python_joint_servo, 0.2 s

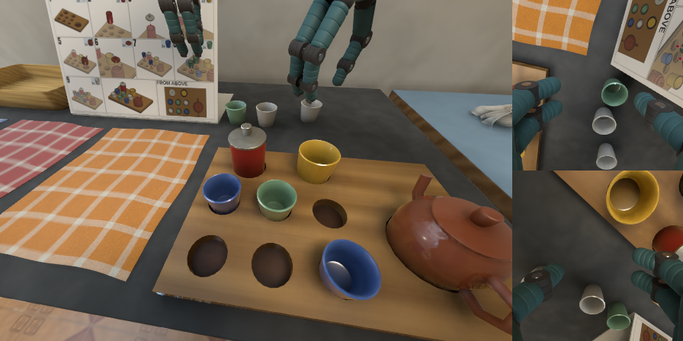R joints 84 38 -62 96 80 -93 -64, 469 -46 947, 6 5 -100, -72 69 -1, 61, tips 0 -40 145, 12 38 146, -12 39 146. L joints 85 48 -60 81 -94 98 61, 537 174 982, 0 0 -100, 98 21 0, 66, tips 0 42 146, 12 -41 147, -12 -40 147. Torso joints 479. Base. Head 9 46. Camera 188 12 1035, 69 10 -72, 15 -99 0
right.servo_j([1.463, 0.668, -1.087, 1.672, 1.398, -1.627, -1.109])
right.gripper.move(0.061)
right.move_thumb(0.000, -0.040, 0.145)
right.move_index(0.012, 0.038, 0.146)
right.move_middle(-0.012, 0.039, 0.146)
left.servo_j([1.490, 0.845, -1.048, 1.410, -1.639, 1.705, 1.071])
left.gripper.move(0.066)
left.move_thumb(0.000, 0.042, 0.146)
left.move_index(0.012, -0.041, 0.147)
left.move_middle(-0.012, -0.040, 0.147)
torso.move(0.479)
base.move(0.000, 0.000, 0.000)
head.move(0.151, 0.798)

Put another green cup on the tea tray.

right.servo_j([1.464, 0.666, -1.078, 1.592, 1.373, -1.614, -1.040])
right.move_index(0.012, 0.039, 0.146)
right.move_middle(-0.012, 0.038, 0.146)
left.servo_j([1.493, 0.790, -1.069, 1.341, -1.668, 1.675, 0.974])
left.move_thumb(0.000, 0.043, 0.146)
